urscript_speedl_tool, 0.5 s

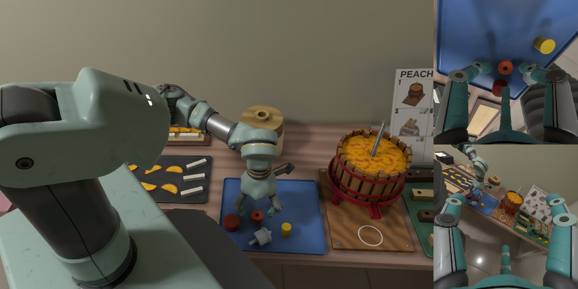R 303 392 102, -12 33 94, 99 11 9, 142, tips 0 -82 147, 71 41 147, -71 41 147. L 59 757 526, 0 100 0, 80 0 -61, 54, tips 0 35 146, 31 -18 147, -30 -17 146. Base. Camera 1606, -5 70 72, 100 7 0

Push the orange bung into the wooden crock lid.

speedl(in_tool([0.000, 0.000, 0.000, 0.00, 0.00, 0.00]), a=5) # right
rq_move(0) # right
set_thumb([0.000, 0.000, 0.000]) # right
set_index([0.000, 0.000, 0.000]) # right
set_middle([0.000, 0.000, 0.000]) # right
speedl(in_tool([0.000, 0.000, 0.008, 0.00, 0.00, -0.02]), a=5) # left
rq_move(159) # left
set_thumb([0.000, 0.000, 0.000]) # left
set_index([0.000, 0.000, 0.000]) # left
set_middle([0.000, 0.000, 0.000]) # left
set_base([0.000, 0.000, 0.000])
